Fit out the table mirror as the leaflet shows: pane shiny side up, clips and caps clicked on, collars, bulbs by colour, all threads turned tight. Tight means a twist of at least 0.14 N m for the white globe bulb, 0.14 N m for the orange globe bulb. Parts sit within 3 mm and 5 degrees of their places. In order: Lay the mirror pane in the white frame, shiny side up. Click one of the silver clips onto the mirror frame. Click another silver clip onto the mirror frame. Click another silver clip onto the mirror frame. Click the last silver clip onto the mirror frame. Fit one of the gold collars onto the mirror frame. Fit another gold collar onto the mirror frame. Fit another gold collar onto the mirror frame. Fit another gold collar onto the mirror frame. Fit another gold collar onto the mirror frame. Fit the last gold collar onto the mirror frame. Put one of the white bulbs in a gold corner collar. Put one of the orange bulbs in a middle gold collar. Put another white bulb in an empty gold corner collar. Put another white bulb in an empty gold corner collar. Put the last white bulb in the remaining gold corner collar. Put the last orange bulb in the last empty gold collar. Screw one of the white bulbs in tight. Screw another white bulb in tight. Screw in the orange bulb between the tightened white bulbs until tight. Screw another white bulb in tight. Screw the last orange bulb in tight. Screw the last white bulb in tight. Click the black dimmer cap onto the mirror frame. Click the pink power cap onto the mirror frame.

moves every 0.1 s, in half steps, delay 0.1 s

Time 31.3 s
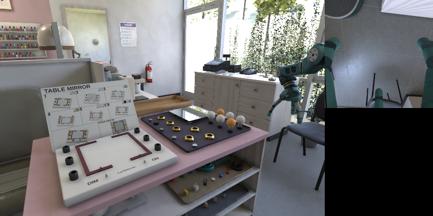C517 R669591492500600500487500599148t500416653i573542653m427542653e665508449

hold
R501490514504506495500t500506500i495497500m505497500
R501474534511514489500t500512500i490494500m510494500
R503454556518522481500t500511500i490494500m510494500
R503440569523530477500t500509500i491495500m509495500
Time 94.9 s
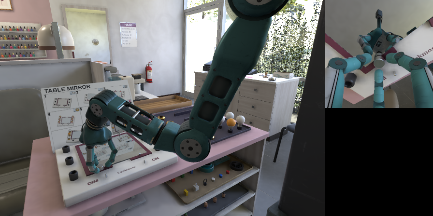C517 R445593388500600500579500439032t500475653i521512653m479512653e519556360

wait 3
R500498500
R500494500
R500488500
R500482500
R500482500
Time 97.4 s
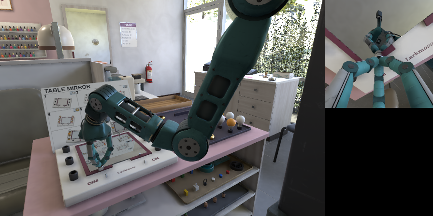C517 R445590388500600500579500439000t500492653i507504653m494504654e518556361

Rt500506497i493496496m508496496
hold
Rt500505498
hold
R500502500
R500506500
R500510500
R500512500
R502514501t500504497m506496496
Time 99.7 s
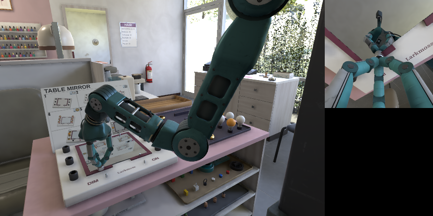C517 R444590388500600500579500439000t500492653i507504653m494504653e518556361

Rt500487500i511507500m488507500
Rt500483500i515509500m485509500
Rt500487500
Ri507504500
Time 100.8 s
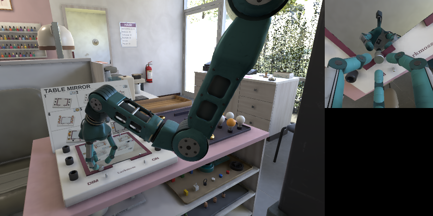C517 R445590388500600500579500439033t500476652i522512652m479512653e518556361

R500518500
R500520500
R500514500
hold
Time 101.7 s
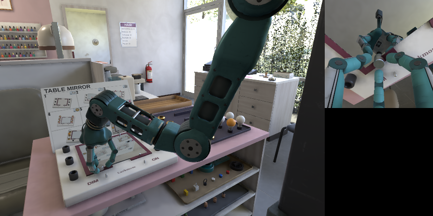C517 R445594388500600500579500439032t500476652i521512652m479512653e519556360

Rt500505500
Rt500505500i496497500m505497500
Rt500505500i496497500m505497500
Rt500505500i496497500m505497500
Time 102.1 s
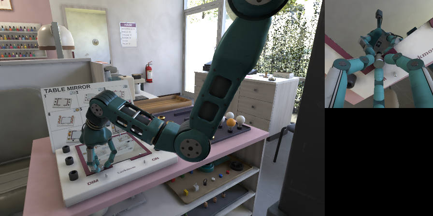C517 R445594388500600500579500439020t500482653i517510653m484509653e519556360

Rt500500499i495497500m501499499
Rt500504498i495497498m506497497
Rt500509496i490494494m512493493
Rt500511496i489493493m514492493
Rt500510496
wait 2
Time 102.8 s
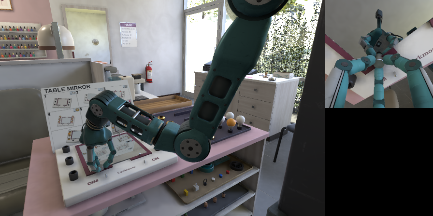C517 R445594388500600500579500439017t500484653i515509652m486508653e519557360

R500498500
R500496500
R500494500
R500492500
R500492500t500511495i487492493m514492492
Rt500512494i486492492m515491491
Rt500513493i484491490m517490489
hold
Rt500510495i488493493m513492493
Rt500503499i496497498m504497498
Rt500499500i501500500m499500500
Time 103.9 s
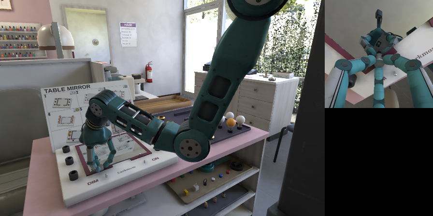C517 R444593388500600500579500439017t500484652i515509653m486508653e519556360

R500496500500502500500t500498500i501501500m499501500
Rt500498500i501501500m499501500
Rt500497500i502501500m498501500
R502502501500502500500t500495500i504502500m495503500
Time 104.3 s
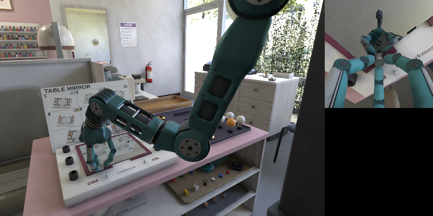C517 R444593388500600500579500438022t500481653i517510653m484509653e518556360

Rt500490500i509505500m490506500
R503498499t500487500i511506500m488507499
R503474499
R506448506500504500500
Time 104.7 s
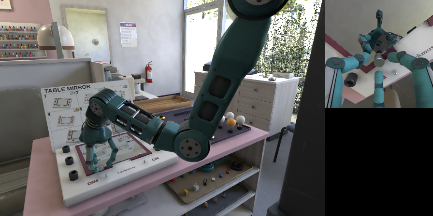C517 R445592388500600500578500437043t500470653i526515653m474515653e519556360

R522440525500520500500m498501500
R545450545498538499500
R561466562498550499500
R568476570501556498500
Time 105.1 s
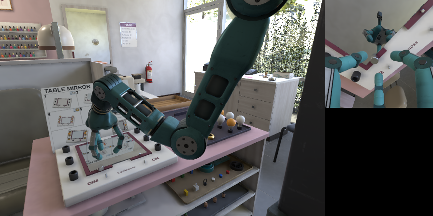C517 R451581394499600500566500425050t500467653i529517653m471517652e517556362

R571486572501558498500
R572488571501556498500
R572492571501556498500
R571496572501558498500
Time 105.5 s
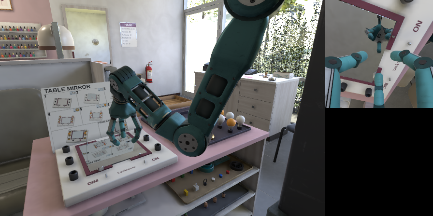C517 R467578411499600500526500403051t500467653i529517653m471517652e520556367

R569500571500558500500
R569502571500556500500
R569504571501556498500
R571508572499558497500
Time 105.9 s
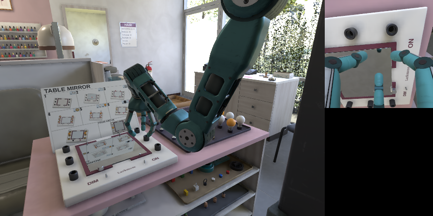C517 R481578426499600500486500401051t500467653i529517653m471517652e522556372

R571512572501558498500
R571514572501558498500
R569518571501556498500
R569520571501556498500
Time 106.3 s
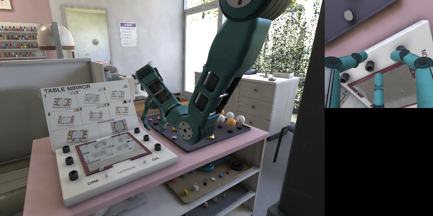C517 R494581439500600500451500413051t500467653i529517653m471517652e523554378

R569524571501556498500
R567526568500554500500
R555524556500544500500
R541516541501532498500
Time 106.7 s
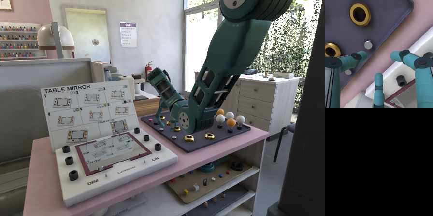C517 R508586453499600499422499438051t500467653i529517653m471517652e525551387

R520508521503518499500
hold
R498500499
hold
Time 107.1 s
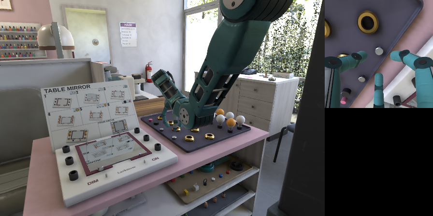C517 R512588457499600500415500447051t500467653i529517653m471517652e526550391

R500502500t500503500i497498500m502499500
R500518500t500505500i495497500m504497500
R501534498t500505500i495497500
R501544498t500505500i495497500m504497500
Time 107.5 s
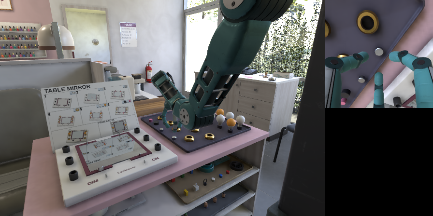C517 R512591457500600500415500447042t500471653i525515653m474515653e526550390

R501544498t500505500i495497500m504497500
R500538500t500505500i495497500m504497500
R500530500t500505500i495497500m504497500
R500524500t500505500i495497499m504497500
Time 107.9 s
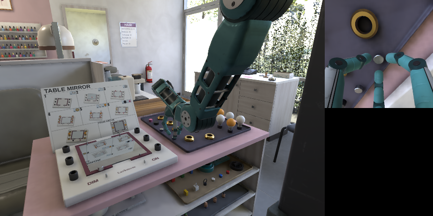C517 R512598456500600500415500447032t500476652i520512653m478513653e527551389

R500518500t500505500i495497499m504497500
R500510500t500505500i495497500m505497500
Rt500505500i496498500m505497500
R500500500t500505500i496498500m505497500
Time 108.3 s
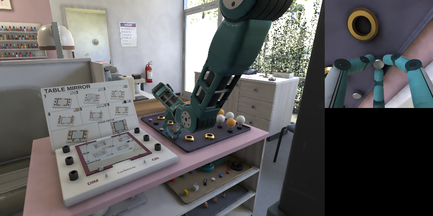C517 R512601456500600500415500447020t500482653i515509653m483510653e527551389

Rt500503499i496498498m504498498
Rt500507496i490494494m510494494
Rt500512493i484491490m516491490
Rt500513493i484491490m516491490
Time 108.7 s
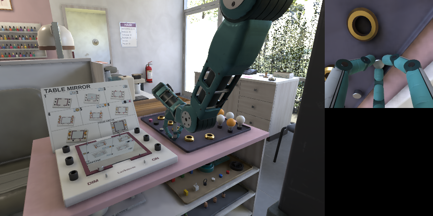C517 R512601456500600500415500447017t500484652i514508652m484509652e527551388

hold
hold
R500472500
R496448495500498500500
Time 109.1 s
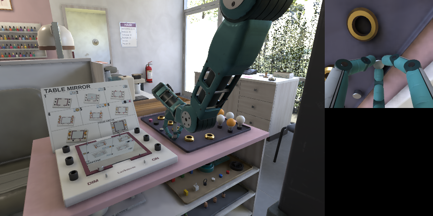C517 R512600456500600500415500447016t500484652i513508652m485509652e527551389

R484440479500488500500
R471452459498478499500
R461466444498468499500
R453476437500464500500
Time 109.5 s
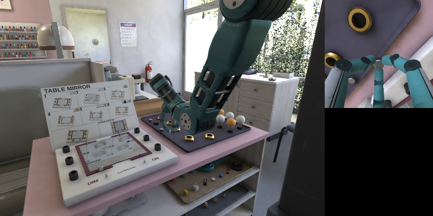C517 R507589450500600500423500436016t500484652i513508652m485509652e526553385

R450484435500462500500
R450484435500462500500
R452484436498462499500
R452484436498464499500
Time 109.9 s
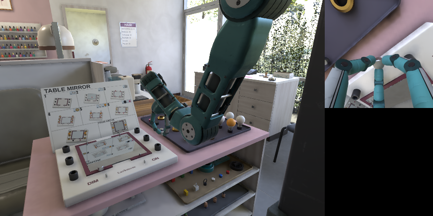C517 R497586436500600501443501418016t500484652i513508652m485509652e526556376

R450482435499464502500
R451482434499462502500
R452482436499462502500
R452484436498462499500
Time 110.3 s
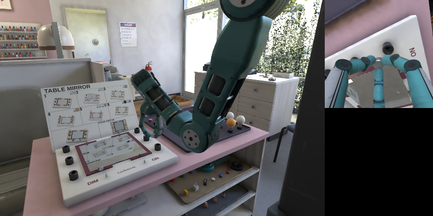C517 R488583425500600501464501407016t500484652i513508652m485509652e525557371

R452484436498464499500
R454484440499466502500
R463486453499472502500
R474490466499480502500
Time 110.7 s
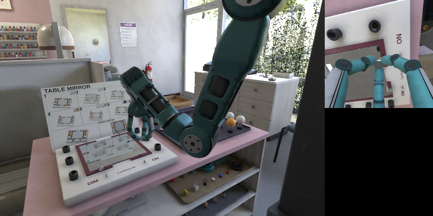C517 R478579411500600501491501400016t500484652i513508652m485509652e524557365

R487496483497490501500
hold
R500500500
R500500500500500500500
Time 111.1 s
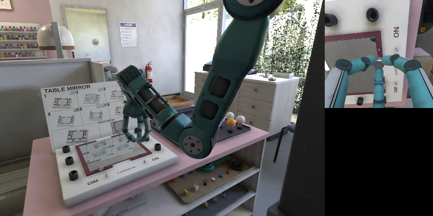C517 R476578409500600500495500400016t500484652i513508652m485509652e523557365

R500502500
R500516500
R503532499
R503540499
R502538501
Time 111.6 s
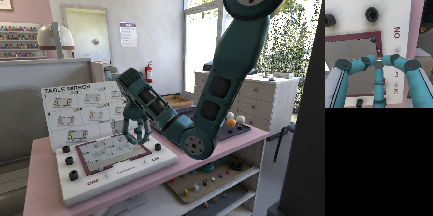C517 R476583409500600500495500400016t500484652i513508652m485509652e526558364

R502536501
R500532500
R500526500
R500522500
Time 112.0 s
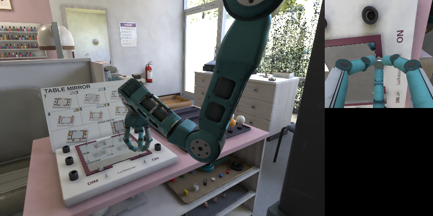C517 R476590409500600500495500400016t500484652i513508652m485509652e528559362

R500520500
R500516500
hold
hold
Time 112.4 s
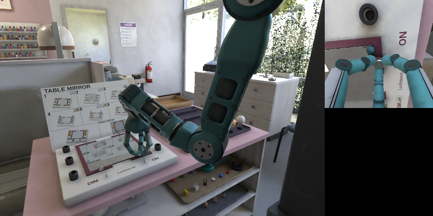C517 R476593409500600500495500400016t500484652i513508652m485509652e529559362

hold
R500506500
R500512500
R500514500
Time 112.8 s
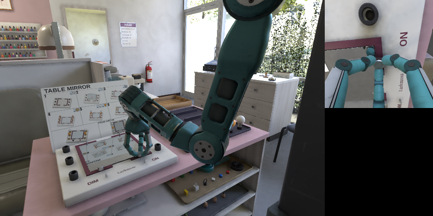C517 R476594409500600500495500400016t500484652i513508652m485509652e530559361

R501516498
R500516500
R498516499
hold
Rt500511495m515492493
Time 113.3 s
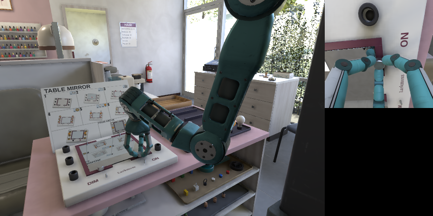C517 R476594409499600501495501400016t500485651i514508651m485509651e530559361

R501510498
R501502498
R498496499
R498492499
R500492500
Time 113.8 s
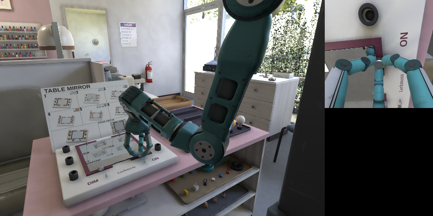C517 R476594409500600500495500400017t500484652i514508652m485509652e530559361

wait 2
Rt500506497i492496496m508496496
Rt500499500i499500500m501500500
R498496499500502500500i501500500m499500500
Rt500498500i501501500m499501500
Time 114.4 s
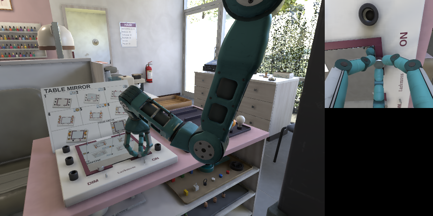C517 R476593409500600500495500400019t500483652i515509652m484509653e529559362

R501500498500502500500i501501499m498501499
Rt500498500i502501499m497501500
R500502500500502500500t500492500i507504500m493504500
R500498500t500486500i512507500m488507500
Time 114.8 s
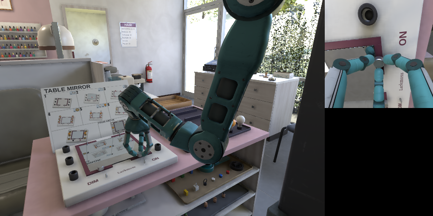C517 R476593409500600500494500400024t500480652i517510652m482511652e529559362

R502472501t500487500i512507501
R504446509500502500500m493504500
R511442541500516500500t500496500
R520456577500530500500
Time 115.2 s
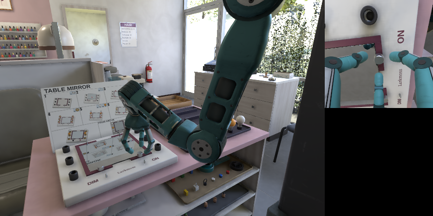C517 R477586410500600500492500400051t500467652i529517653m471517652e526558364

R528472602500538500500
R533482610498540499500
R532484612501542498500
R532484612501542498500
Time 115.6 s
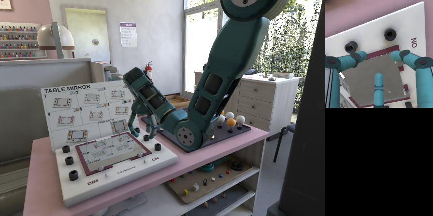C517 R482581428499600499469499405052t500465652i529517653m470517652e521555374

R532484612503542499500
R532486612503540499500
R530486611503540499500
R530484611500542500500
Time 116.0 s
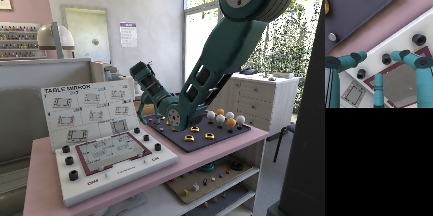C517 R489578453500600500440500420052t500465652i530517653m470517652e515544394

R531484609500540500500
R530484606502538501500
R525488587503532499500
R517490561503524499500
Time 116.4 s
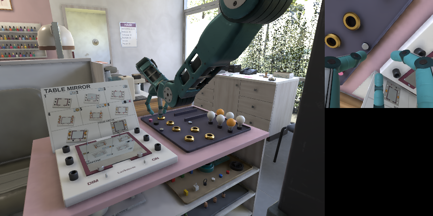C517 R495575476500600499420499440052t500465652i530517653m470517652e513530411

R509496531501512498500
hold
R500500500
R498500499502500501500
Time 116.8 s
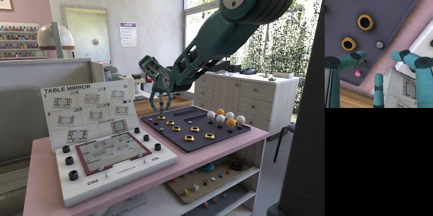C517 R497574482500600500415500447052t500465652i530517653m470517652e512525415

hold
R500512500e500512500
R500528500e500526500
R500544500e500540500
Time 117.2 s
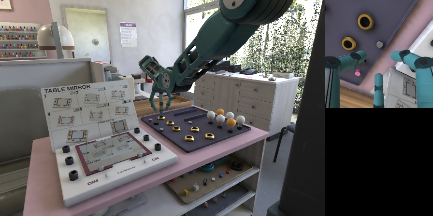C517 R497576482500600500415500447052t500465652i530517653m470517652e512528414

R500550500e500544500
R500550500e500544500
R500540500e500542500
R500524500e499536502
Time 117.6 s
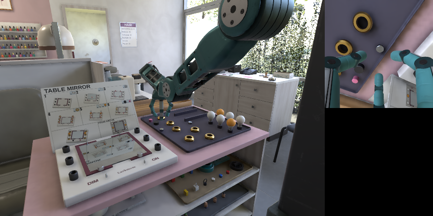C517 R497586482500600500415500447052t500465652i530517653m470517652e512537414

hold
hold
hold
hold
